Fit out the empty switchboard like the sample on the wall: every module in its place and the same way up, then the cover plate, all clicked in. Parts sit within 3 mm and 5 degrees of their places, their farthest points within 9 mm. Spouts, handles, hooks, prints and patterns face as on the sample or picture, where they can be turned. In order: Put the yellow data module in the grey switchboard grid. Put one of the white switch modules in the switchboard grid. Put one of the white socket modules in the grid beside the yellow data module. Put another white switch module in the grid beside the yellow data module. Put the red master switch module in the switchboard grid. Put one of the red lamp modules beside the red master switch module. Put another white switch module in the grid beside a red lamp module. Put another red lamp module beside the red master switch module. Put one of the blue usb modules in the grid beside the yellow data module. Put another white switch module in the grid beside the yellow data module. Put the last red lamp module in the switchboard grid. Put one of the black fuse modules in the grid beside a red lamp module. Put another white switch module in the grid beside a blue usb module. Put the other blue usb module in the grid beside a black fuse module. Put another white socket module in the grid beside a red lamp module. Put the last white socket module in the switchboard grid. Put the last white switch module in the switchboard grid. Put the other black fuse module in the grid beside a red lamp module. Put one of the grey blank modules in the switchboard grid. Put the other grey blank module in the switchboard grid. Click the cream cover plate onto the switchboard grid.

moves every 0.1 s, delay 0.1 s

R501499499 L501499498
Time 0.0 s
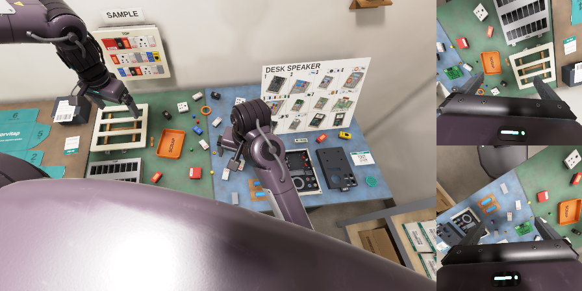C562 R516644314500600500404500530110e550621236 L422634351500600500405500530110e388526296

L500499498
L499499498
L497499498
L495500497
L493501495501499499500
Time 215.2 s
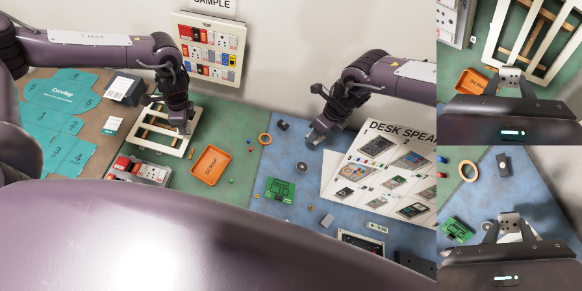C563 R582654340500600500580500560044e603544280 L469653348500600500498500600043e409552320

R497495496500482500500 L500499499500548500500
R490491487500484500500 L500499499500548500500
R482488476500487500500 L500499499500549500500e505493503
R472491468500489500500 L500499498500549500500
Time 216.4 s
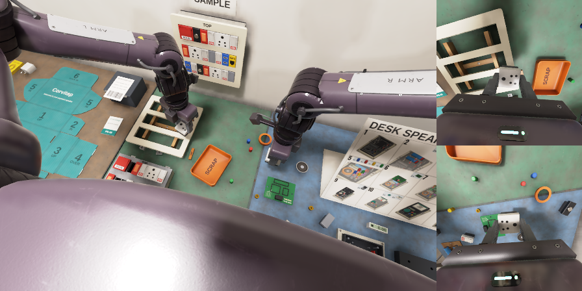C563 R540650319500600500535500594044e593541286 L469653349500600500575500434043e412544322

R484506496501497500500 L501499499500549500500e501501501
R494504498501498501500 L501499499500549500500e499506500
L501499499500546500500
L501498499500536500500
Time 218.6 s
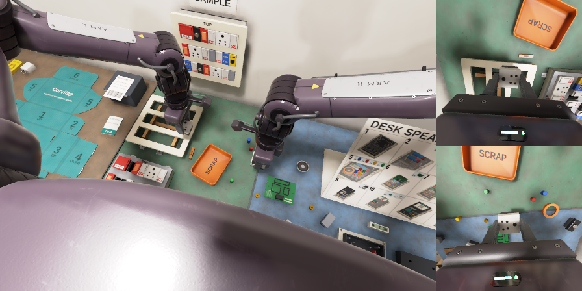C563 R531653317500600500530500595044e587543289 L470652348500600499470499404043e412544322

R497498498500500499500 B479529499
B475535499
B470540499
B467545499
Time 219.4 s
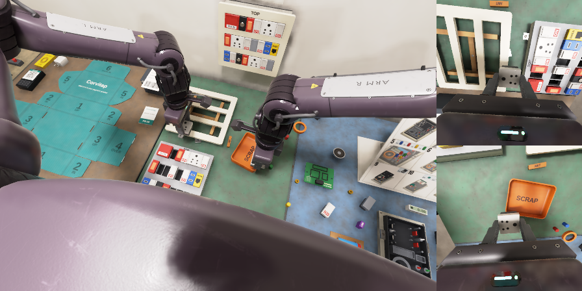C563 R531652317500600500530500595044e587543289 L470652348500600499471500404043e412544322

B460555499
B461553499
B462551498
B464549498
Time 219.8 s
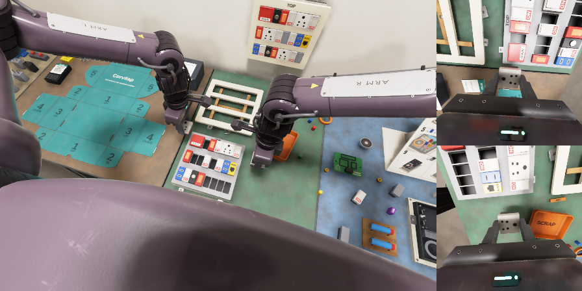C562 R532652318500600500530500595044e588543290 L470652349500600500471500404043e413544322

B467545499
B471540499
B475534499
B479528499
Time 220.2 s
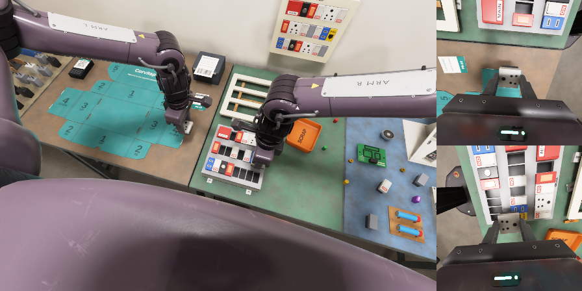C562 R532652318501600500530500595044e588543290 L471652349500600500471500404043e414544323

B484521499
B490514499
B496506500
hold
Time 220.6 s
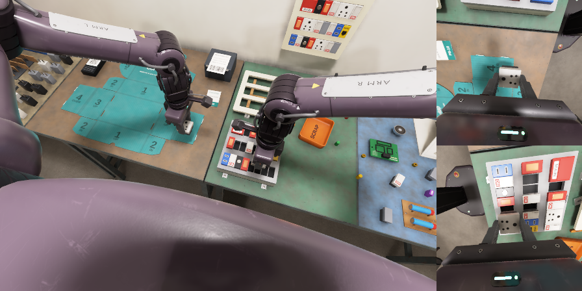C562 R532652318501600500530500595044e589543290 L471652349500600500471500404043e414544323

hold
hold
hold
hold
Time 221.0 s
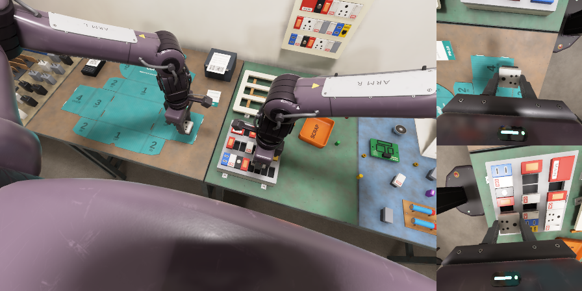C563 R531652317500600500530500595044e587543289 L470652348500600499470499404043e412544322

R499499498
hold
hold
hold
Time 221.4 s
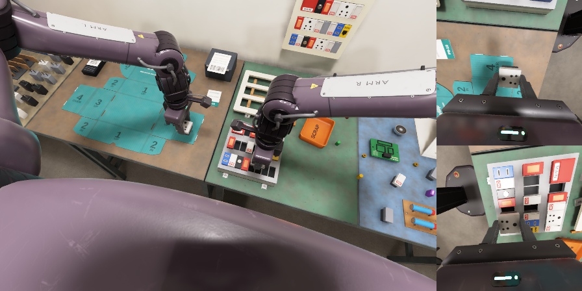C562 R531652317500600500530500595044e588543290 L470652349500600500470500404043e413544322

R500503498 L499499498
R499507497500499500500 L497498497
R498508497
R499507498
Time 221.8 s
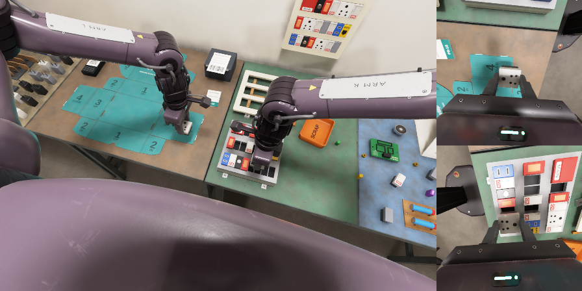C563 R531654317500600500529500596044e587544290 L469652348500600500470500404043e412544322

hold
R501501499 L501499499
hold
hold
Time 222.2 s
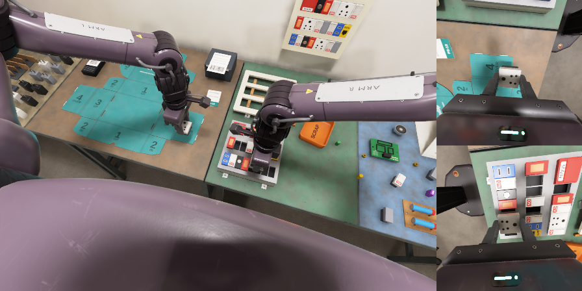C563 R531656317500600500529500596044e586545290 L469652348500600500470500404043e412543322

hold
hold
R500499499 L500499499
hold
hold
L500499498
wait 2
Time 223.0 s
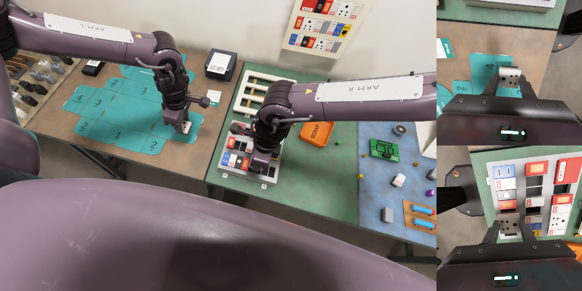C563 R531656317500600500529500596044e586545290 L469652348500600500471500404043e412544322

R500505498
R500511497500499501500
R500511498
R500508498
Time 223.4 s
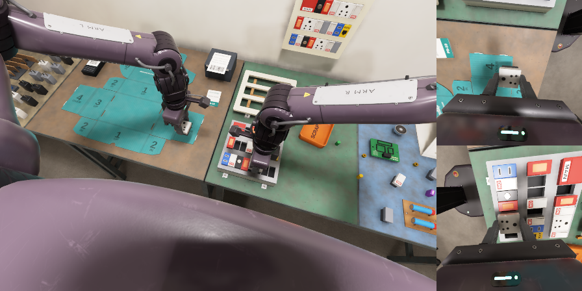C563 R531659317500600500528500596044e586547291 L469652348500600500471500404043e412544322

R500507498
R501506499
R501507499
R500509498
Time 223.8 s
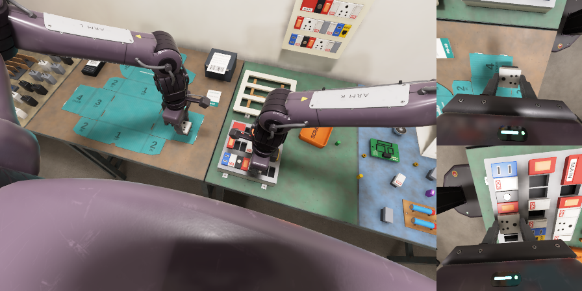C563 R531662317500600500528500596044e585549291 L469652348500600500470500404043e412544322

R500511498
R500513498
R500512498500500500500
R500513498
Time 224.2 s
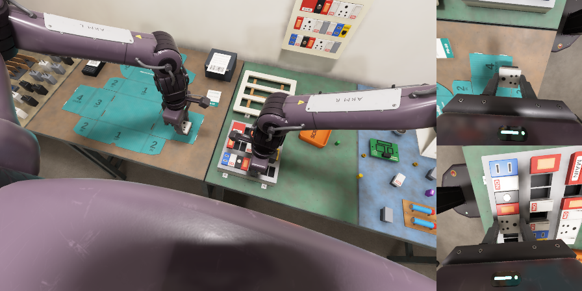C562 R531666317500600500528500596044e584551292 L469652349500600500470500404043e412544322

R500511498
R500510498
R500503498
R500497498
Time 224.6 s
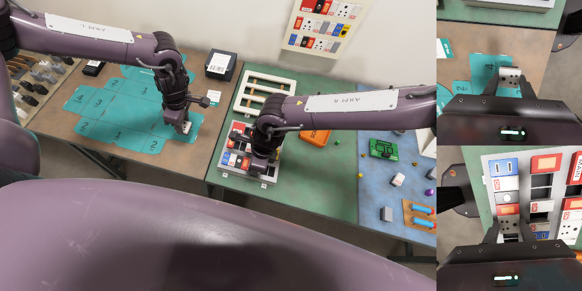C562 R531666318500600500528500596044e584552292 L469652349500600500470500404043e412544323

R500496498
hold
hold
hold
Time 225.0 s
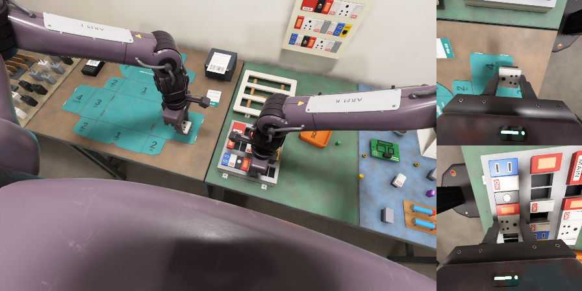C563 R531666316500600500528500596044e584551291 L469652348500600499471499404043e411543321

R500496498500500500512
hold
hold
R500496498
hold
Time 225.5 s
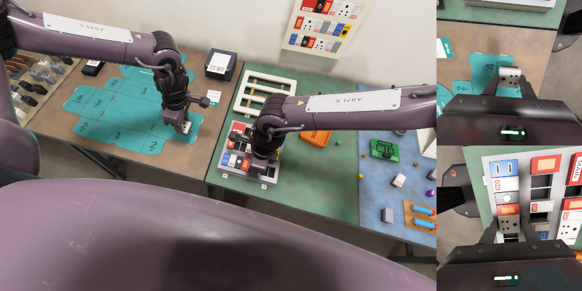C563 R530665316500600500528500596053e584551291 L469652348500600499471500404043e411543321

hold
hold
hold
hold
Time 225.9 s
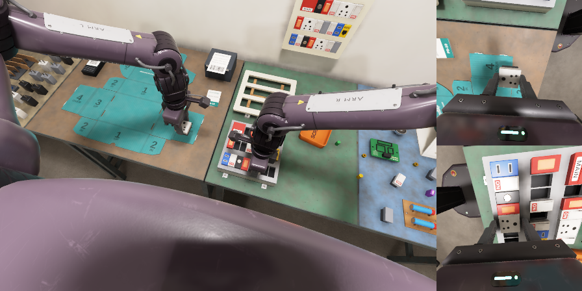C563 R530665317500600500528500596056e584551291 L469652348500600500470500404043e412544322

R500491499
R503482498 L502498499
R518477497 L508495497
R534477494 L517492495
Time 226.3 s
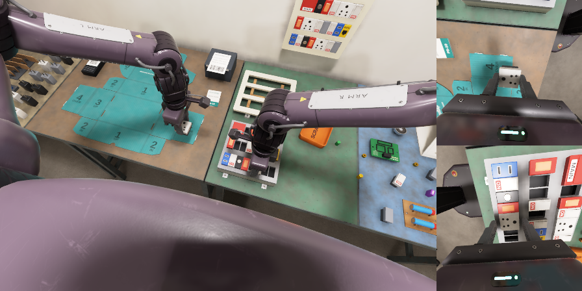C563 R531661317500600500528500596056e586549291 L469652348500600499471500404043e412543322

R546484492 L533492492
R552493491 L546494489
R554498491500500501500 L553497487501500500500
R553499491e535503468 L554499487
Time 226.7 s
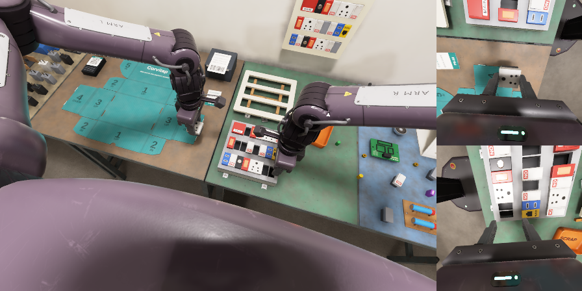C562 R549654314500600500528500596056e600542282 L482649346500600500470500404043e421543326

R552500491e535512464 L554500487
R552501490e529508466 L553502487
R549502492e523506469 L549506488
R542504493e517509474 L542512489
